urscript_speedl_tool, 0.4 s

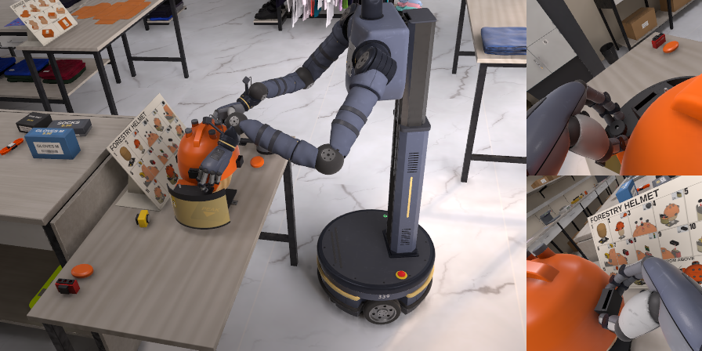R -245 938 1621, -23 42 -88, -97 0 25, 29, tips 16 25 124, 25 69 125, 8 69 125, -10 43 56, -22 42 51. L -270 964 1325, -26 96 0, 49 14 86, 21, tips 15 -29 125, 24 -64 126, 6 -65 126, -10 -40 66, -21 -39 60. Base. Camera 1163, -5 58 81, 100 9 0

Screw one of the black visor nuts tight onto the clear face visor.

speedl(in_tool([0.000, 0.000, 0.000, 0.00, 0.00, 0.00]), a=5) # right
rq_move(217) # right
set_thumb([0.000, 0.000, 0.000]) # right
set_index([0.000, 0.000, 0.000]) # right
set_middle([0.000, 0.000, 0.000]) # right
set_ring([0.000, 0.000, 0.000]) # right
set_little([0.000, 0.000, 0.000]) # right
speedl(in_tool([-0.003, -0.003, 0.003, -0.30, 0.17, 1.21]), a=5) # left
rq_move(247) # left
set_thumb([0.004, -0.049, -0.018]) # left
set_index([-0.004, 0.021, -0.009]) # left
set_middle([0.000, 0.020, -0.009]) # left
set_ring([0.000, 0.000, -0.006]) # left
set_little([0.002, 0.000, -0.008]) # left
set_base([0.000, 0.000, 0.000])
